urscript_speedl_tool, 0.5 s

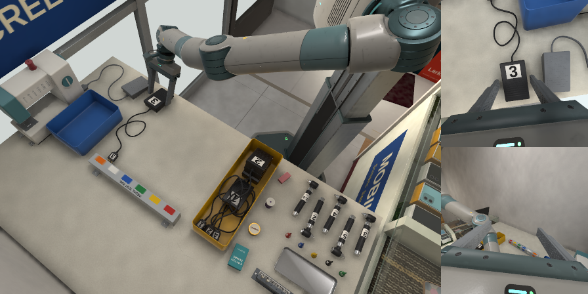R -198 439 810, 9 13 -99, -99 14 -7, 128. L -195 933 747, -21 93 -29, -81 0 59, 85. Camera 966, 5 87 48, 100 -6 0

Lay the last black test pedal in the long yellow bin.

speedl(in_tool([0.000, 0.000, 0.000, 0.00, 0.00, 0.00]), a=5) # right
rq_move(0) # right
speedl(in_tool([-0.003, 0.000, 0.008, 0.00, 0.00, 0.00]), a=5) # left
rq_move(85) # left
